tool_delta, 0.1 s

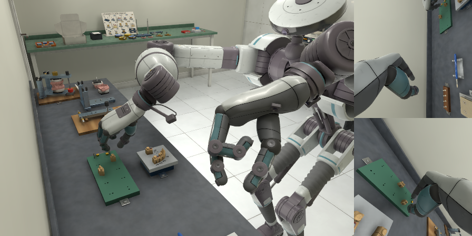R -200 453 731, -28 90 33, -86 -8 -50, 10, tips 21 36 153, 23 80 155, 9 54 92. L 90 263 333, -25 70 -67, 96 8 -27, 10, tips 21 -36 153, 23 -80 155, 9 -55 93. Base. Camera 527, 0 44 90, 100 0 0

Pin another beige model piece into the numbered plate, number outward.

R501505509504500508499t500500500i500500500m500499499 L501500500500500500499t500500500i500500500m500500500 B500500500
